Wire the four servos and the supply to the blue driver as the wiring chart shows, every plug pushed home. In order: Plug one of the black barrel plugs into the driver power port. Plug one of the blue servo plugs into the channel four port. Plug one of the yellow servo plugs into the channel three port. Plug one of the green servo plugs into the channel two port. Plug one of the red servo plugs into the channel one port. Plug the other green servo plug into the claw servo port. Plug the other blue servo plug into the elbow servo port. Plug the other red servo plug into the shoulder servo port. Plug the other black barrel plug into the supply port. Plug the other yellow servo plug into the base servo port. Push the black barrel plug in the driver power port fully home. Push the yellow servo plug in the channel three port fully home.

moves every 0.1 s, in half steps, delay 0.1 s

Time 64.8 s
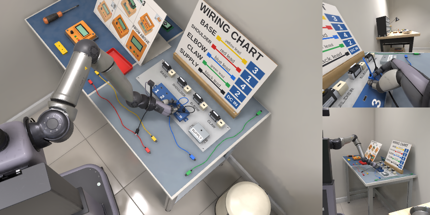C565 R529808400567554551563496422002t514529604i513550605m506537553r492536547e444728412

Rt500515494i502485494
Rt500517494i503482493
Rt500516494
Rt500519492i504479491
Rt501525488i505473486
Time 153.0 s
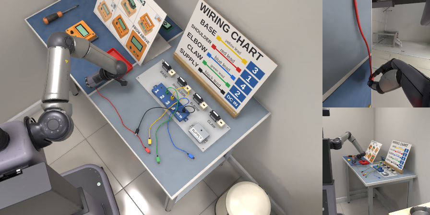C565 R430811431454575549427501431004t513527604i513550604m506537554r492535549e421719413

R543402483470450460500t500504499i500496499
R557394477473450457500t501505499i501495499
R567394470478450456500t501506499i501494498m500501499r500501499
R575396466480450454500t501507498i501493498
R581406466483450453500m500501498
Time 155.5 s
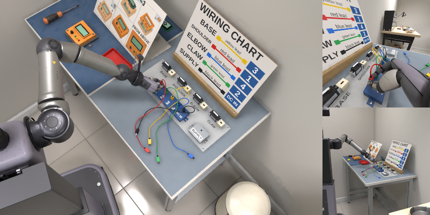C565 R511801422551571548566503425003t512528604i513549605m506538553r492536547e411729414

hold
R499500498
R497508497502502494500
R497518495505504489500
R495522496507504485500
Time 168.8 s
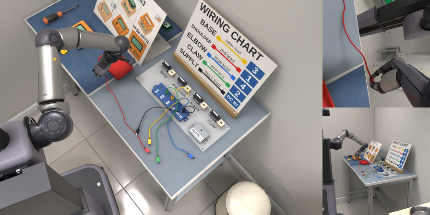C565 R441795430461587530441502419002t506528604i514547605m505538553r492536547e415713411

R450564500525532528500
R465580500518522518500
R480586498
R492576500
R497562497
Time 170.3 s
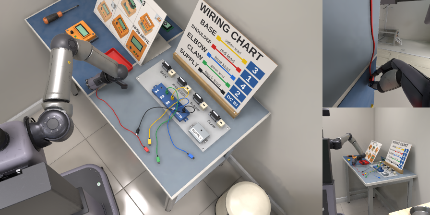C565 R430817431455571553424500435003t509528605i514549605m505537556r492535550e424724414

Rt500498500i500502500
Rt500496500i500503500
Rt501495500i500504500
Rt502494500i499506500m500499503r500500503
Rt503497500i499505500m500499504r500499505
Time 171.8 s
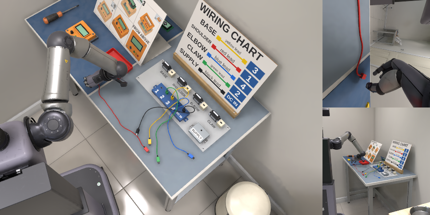C565 R430810431455571553424500435014t512521605i513558605m506537562r492533555e423719413

hold
hold
R500486500499482498500
R504472501497464497500
R505454504497448495500
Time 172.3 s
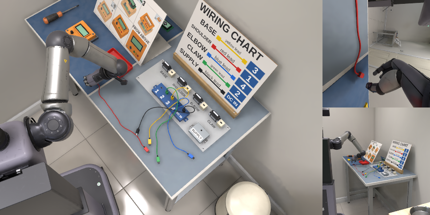C565 R430809431453572552425500433014t512521605i513558605m506537562r492533555e422718413

R507446504497440495500
R507452506497436495500
R507470506497440495500e498500499
R505508504497458497500e516510503
R502540501499478498500e522528509
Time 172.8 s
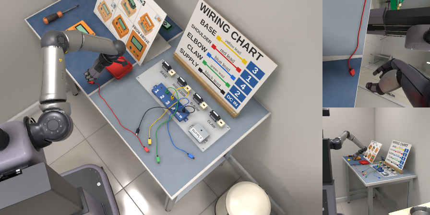C565 R431800432438575524464500407014t512521605i513558605m506537562r492533555e418717413

R501554498e518536510
R499548498
R499530498
hold
hold
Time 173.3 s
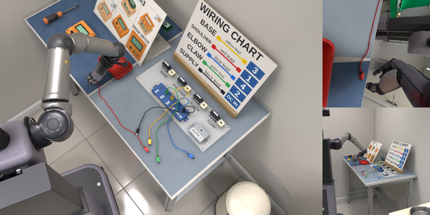C565 R431809432437575520470500405014t512521605i513558605m506537562r492533555e422723414

hold
hold
R498512499
R498524501501498498500
R496534501
R496534499
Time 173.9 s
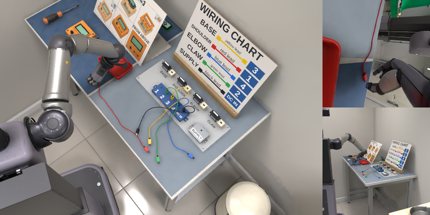C565 R431811432437575520470500405014t512521605i513558605m506537562r492533555e422725414

R499528498
R499518498
hold
hold
R498502499
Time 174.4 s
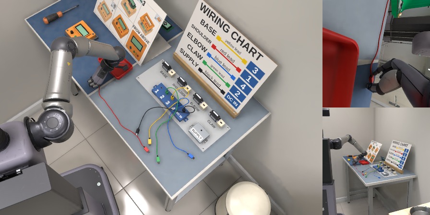C565 R431817432438576520470500405014t512521605i513557605m506537562r492533555e423729415

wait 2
Rt501501500
R498500499t501508499i501494499m500500499
Rt502514497i502487497m500500497r500500498
Rt502518495i503483495
Rt502515495i503485495m500500497r500500497
Ri502487496m500500497
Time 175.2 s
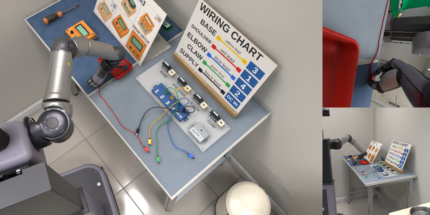C565 R431817432437576520470500405002t513530603i514551604m506537560r492533553e423729415

Rr500500498
Rm500500497r500500498
Rt501512496i502486495r500500498
Rm500500498r500500498
R498490499499496498500t501511497i502488496m500500498r500500498
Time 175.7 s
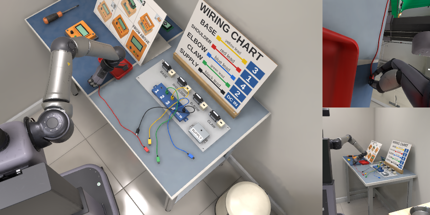C565 R431817432437576520470500405001t513530603i514551604m506537556r492533550e423729415

R498474499499492498500t501510497i501489496m500500498r500501498
R503450497500482500500t501507498i501492498
R512426493500466500500t501503499i500496499m500501499
R529406486500452500500t500502499i500498499r500501500
R551388476500446500500i500497499m500500501
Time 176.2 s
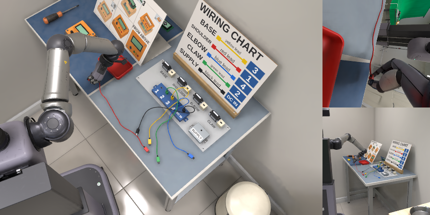C565 R432810431436576513480500402002t513529604i514551605m506537553r492534548e421725414

R570382467501446498500t500504499i500496499
R585382459500448494500t501506499i501495499
R588396457501452482500i501494498
R580414461506458464500t501507498i501492498m500500499r500501499
R570434467512462452500t501508497i501491497
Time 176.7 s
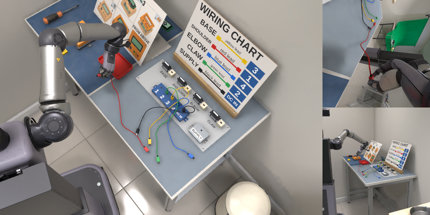C565 R449784423441580487522501402002t513529604i513551605m506537554r492535548e418712411

R565452471519464443500i501492497m500501499e411488477
R564472475524464442500t501509497i502491497e400522485
R566488482526464441500e403532483
R574502489530464442500e427532486
R584512492533464445500e447526488
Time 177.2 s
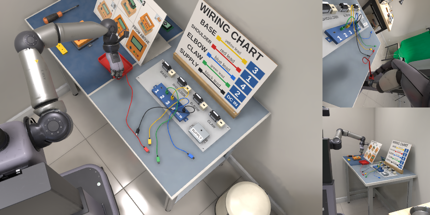C565 R465777419481598492548502412002t513529604i514550605m506538553r492536547e401710406

R595524495536470444500e470528497
R607532499538480442500
R614540503542490442500
R617546506544496442500
R611550506547500441500
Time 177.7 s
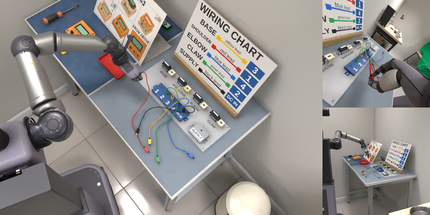C565 R489784420521596519563502422002t513529604i514550605m506538553r492536547e395716406

R601552505547500441500
R581554501543502446500
R561558499537502455500
R540558497526502468500
R520556497
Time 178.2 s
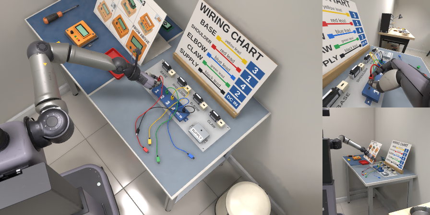C565 R509795422553572545563501423002t513529604i514550605m506538553r492536547e402731412

R507542498507500492500t501507498i500493498
R501524498503500497500t501504499i500496499
Rt501503500i500497499m500499501r500499501
Rm500499502r500499502
Rm500499503
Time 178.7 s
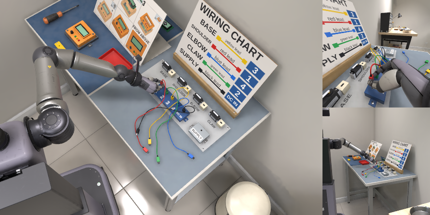C565 R511802422557566548563502422003t513529604i513551605m506538554r492536548e404740413

hold
R499500498
R497508497499498496500
R495518494498496491500
R495522496498494487500
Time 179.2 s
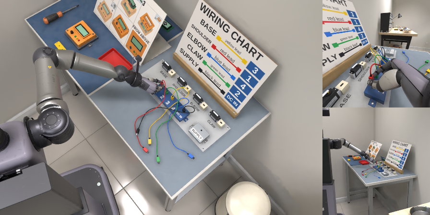C565 R511803422558566548564501423003t513529604i513551605m506537556r492535549e404740412

R495520496496494486500
R497514497497494491500
hold
hold
hold
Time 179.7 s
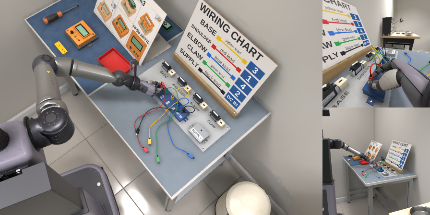C565 R510806422560563549566495425003t513529604i513551605m506537556r492535549e401750410

hold
R501496498505500504500
R501498498508500507500
hold
hold
hold
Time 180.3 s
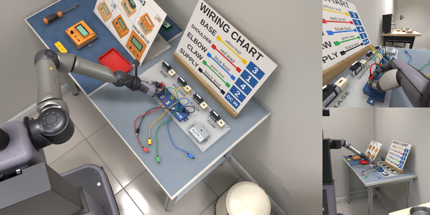C565 R511806422559563551566499425003t513529604i513551605m506537556r492535549e404743412

hold
hold
hold
R498500499500496500500t500505498i501494499
R498500499m500500499
R498502499499496498500
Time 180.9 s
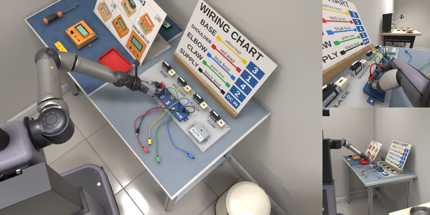C565 R510806422558563551567499425003t513529604i513551605m506537556r492535549e405741413

R499506498t500506498
R498508499r500500499
R498508499
R500508500
R500510500t500507498i501492497m500501499
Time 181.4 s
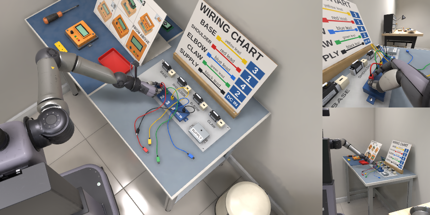C565 R510807422558562552568498427002t513529604i514551605m506537555r492535549e406742413

Rt499508498i501491497m500501498r500501499
Rt499510497i501489496
Rt498511497i501488496
Rt499512496i502486495
Rt499513496
